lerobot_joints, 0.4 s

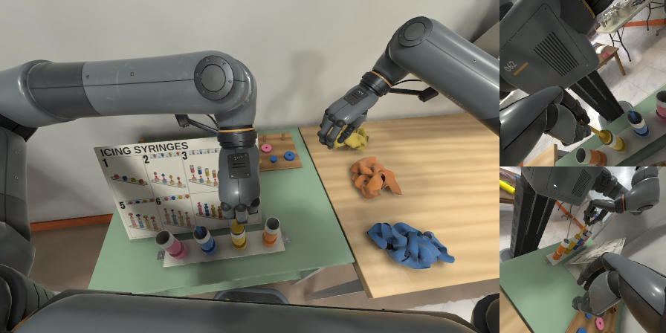R joints 57 72 -40 103 125 -92 -69, 499 -208 255, 0 0 -100, -43 90 0, 22, tips 17 27 124, 25 66 125, 6 66 125, -13 40 66. L joints 82 59 -59 132 138 -87 -77, 286 41 259, 0 0 -100, 98 18 0, 0, tips 17 -37 124, 24 -55 125, 6 -51 125, -13 -41 61. Torso joints 657. Base. Camera 125 4 605, 61 3 -79, 5 -100 0
{"right_j1.pos": 57.3, "right_j2.pos": 72.3, "right_j3.pos": -40.0, "right_j4.pos": 103.1, "right_j5.pos": 125.5, "right_j6.pos": -91.8, "right_j7.pos": -69.0, "right_grip.pos": 23, "right_thumb_x.pos": 16.8, "right_thumb_y.pos": 27.3, "right_thumb_z.pos": 124.2, "right_index_x.pos": 25.3, "right_index_y.pos": 66.2, "right_index_z.pos": 124.6, "right_middle_x.pos": 5.6, "right_middle_y.pos": 66.2, "right_middle_z.pos": 124.9, "right_ring_x.pos": -13.1, "right_ring_y.pos": 40.5, "right_ring_z.pos": 66.4, "left_j1.pos": 81.7, "left_j2.pos": 58.7, "left_j3.pos": -59.2, "left_j4.pos": 132.5, "left_j5.pos": 138.5, "left_j6.pos": -87.3, "left_j7.pos": -77.3, "left_grip.pos": 0, "left_thumb_x.pos": 17.2, "left_thumb_y.pos": -36.8, "left_thumb_z.pos": 123.6, "left_index_x.pos": 24.2, "left_index_y.pos": -54.7, "left_index_z.pos": 124.7, "left_middle_x.pos": 5.6, "left_middle_y.pos": -51.3, "left_middle_z.pos": 124.6, "left_ring_x.pos": -13.3, "left_ring_y.pos": -41.1, "left_ring_z.pos": 61.0, "t1.pos": 657.5, "forward.pos": 0.0, "left.pos": 0.0, "turn_left.pos": 0.0}

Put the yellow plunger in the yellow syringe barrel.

{"right_j1.pos": 57.3, "right_j2.pos": 72.3, "right_j3.pos": -40.0, "right_j4.pos": 103.1, "right_j5.pos": 125.5, "right_j6.pos": -91.8, "right_j7.pos": -69.0, "right_grip.pos": 24, "right_thumb_x.pos": 16.9, "right_thumb_y.pos": 27.1, "right_thumb_z.pos": 124.2, "right_index_x.pos": 25.3, "right_index_y.pos": 66.6, "right_index_z.pos": 124.6, "right_middle_x.pos": 5.6, "right_middle_y.pos": 66.6, "right_middle_z.pos": 124.9, "right_ring_x.pos": -13.2, "right_ring_y.pos": 40.5, "right_ring_z.pos": 65.9, "left_j1.pos": 80.8, "left_j2.pos": 58.6, "left_j3.pos": -60.0, "left_j4.pos": 132.8, "left_j5.pos": 137.2, "left_j6.pos": -86.8, "left_j7.pos": -77.6, "left_grip.pos": 0, "left_thumb_x.pos": 18.3, "left_thumb_y.pos": -41.4, "left_thumb_z.pos": 122.4, "left_index_x.pos": 24.2, "left_index_y.pos": -51.3, "left_index_z.pos": 123.6, "left_middle_x.pos": 5.6, "left_middle_y.pos": -50.5, "left_middle_z.pos": 123.9, "left_ring_x.pos": -13.2, "left_ring_y.pos": -41.1, "left_ring_z.pos": 61.0, "t1.pos": 657.5, "forward.pos": 0.1, "left.pos": 0.0, "turn_left.pos": 0.0}
